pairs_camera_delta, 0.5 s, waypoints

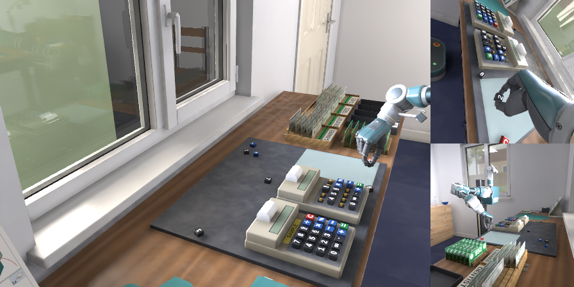R 504 58 1265, 2 91 42, -92 18 -35, 6, tips 15 31 124, 16 61 125, 7 44 64, -10 41 57, -22 41 51. Base. Camera 1413, -1 -91 -42

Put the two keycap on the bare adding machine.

position x=-35 y=+12 z=-48 rotation rx=+0.4 ry=+34.1 rz=+15.7 grip=-6 thumb thumb_x=+1 thumb_y=+13 thumb_z=-4 index index_x=+2 index_y=-13 index_z=-4 middle middle_x=+0 middle_y=+1 middle_z=-1 ring ring_x=+0 ring_y=+1 ring_z=+0 little little_x=+0 little_y=+1 little_z=-1 | base forward=+0 left=+0 turn_left=+0.0
